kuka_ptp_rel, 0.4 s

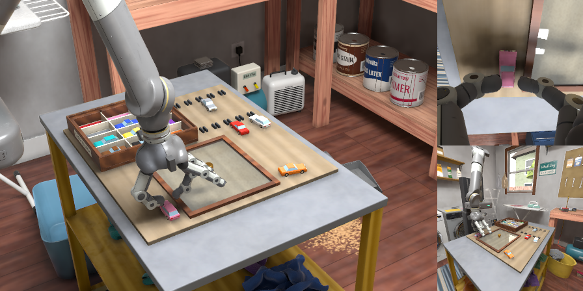R joints 18 32 -18 127 29 25 -71, 436 -233 51, 7 0 -100, 100 -2 7, 21, tips 0 -24 158, 30 124 157, 0 21 160, -30 124 157. Torso joints 770. Base. Camera -33 -1313 914, 42 74 -52, 86 -51 -4

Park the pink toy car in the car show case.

PTP_REL {A1 0.92, A2 1.04, A3 1.14, A4 -0.14, A5 1.09, A6 -1.18, A7 -0.43}
GRIP(21.4)
